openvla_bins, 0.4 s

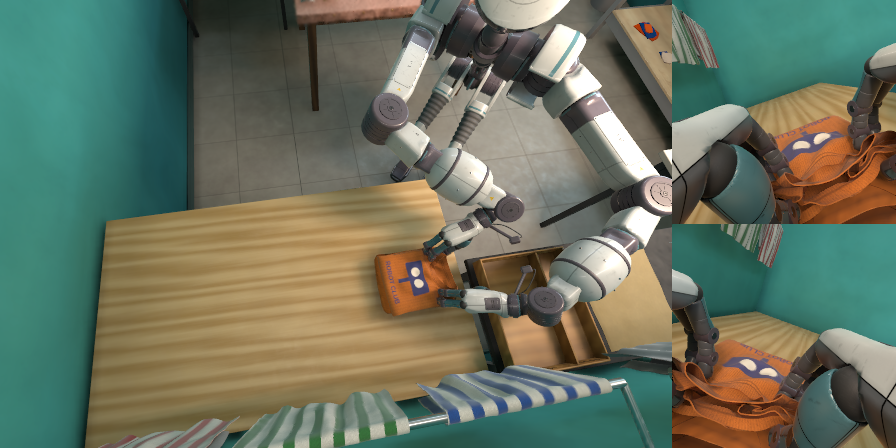R 330 102 995, -35 62 70, -89 1 -46, 22, tips 21 36 153, 30 79 154, 6 79 154. L 354 220 956, -44 8 89, 89 -2 45, 22, tips 22 -37 153, 30 -79 155, 6 -79 154. Base. Camera 1814, 3 -33 -94

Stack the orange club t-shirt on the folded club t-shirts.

132 127 127 130 137 125 66 128 129 128 128 128 128 128 128 128 132 127 127 129 135 127 70 128 129 128 128 128 128 128 129 128 128 128 128
